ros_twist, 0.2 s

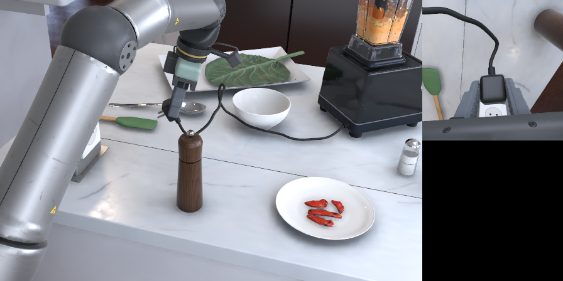R 613 -67 1071, -8 26 -96, -96 -29 0, 35. Camera -336 -406 1618, 82 22 -53, 28 -96 3

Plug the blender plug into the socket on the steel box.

twist: {linear: {x: -0.045, y: 0.092, z: -0.041}, angular: {x: 0.37, y: 0.10, z: -0.19}}
gripper: {position: 0.026}
